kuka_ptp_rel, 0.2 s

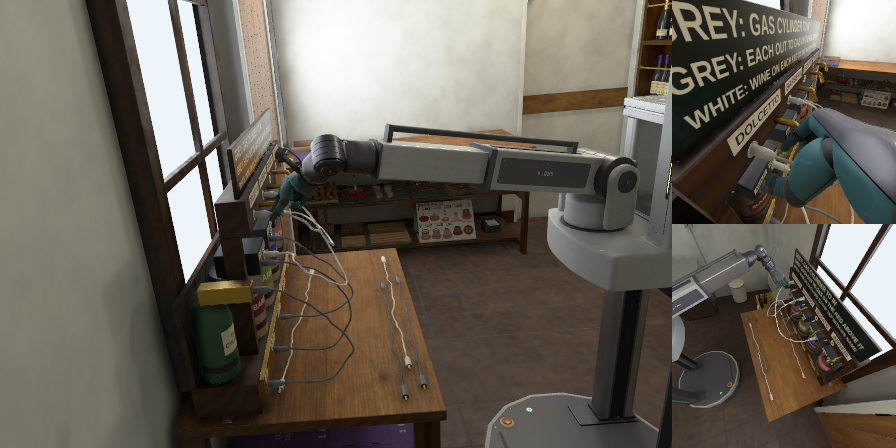R joints -16 102 242 -45 -78 116, 869 96 427, 61 4 -79, 6 -100 1, 18, tips 15 22 122, 15 73 123, 6 36 84, -8 30 76, -18 31 67. Torso joints 686. Base. Camera 710 1225 798, 1 -94 -34, -100 2 -8

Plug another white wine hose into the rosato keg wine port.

PTP_REL {A1 0.00, A2 0.05, A3 -1.0, A4 0.01, A5 -0.04, A6 -0.03}
GRIP(16.3)
SET_index({index_x 0.6, index_y -1.5, index_z 0.4})
SET_middle({middle_x 0.0, middle_y 0.0, middle_z 1.4})
SET_ring({ring_x 0.2, ring_y 1.0, ring_z 1.2})
SET_little({little_x 0.3, little_y 0.8, little_z 4.0})
